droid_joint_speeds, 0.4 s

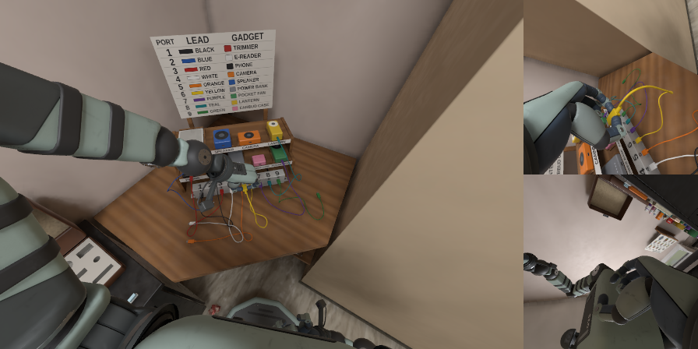R joints -14 49 120 111 18 -70 31, 151 -53 982, 33 26 91, -35 93 -14, 14, tips 15 21 91, 14 58 92, 6 36 62, -9 34 55. L joints 163 9 6 132 -18 -4 -63, 421 104 1086, 20 9 -97, -42 91 0, 4, tips 15 -27 91, 16 -48 92, 5 -38 53, -8 -36 47. Torso joints 784. Base. Head 9 50. Camera 128 11 1513, 63 10 -77, 15 -99 0

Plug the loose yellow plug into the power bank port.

[0.00, 0.00, -0.01, 0.00, 0.00, 0.00, -0.01, 0.83, 0.000, 0.000, 0.000, 0.000, 0.000, 0.000, 0.000, 0.000, 0.000, 0.000, 0.000, 0.000, 0.01, 0.00, 0.00, 0.01, 0.00, 0.00, 0.00, 1.00, 0.000, 0.000, 0.000, 0.000, 0.000, 0.000, 0.000, 0.000, 0.000, 0.000, 0.000, 0.000, 0.000, 0.013, -0.008, -0.118, 0.00, 0.00]
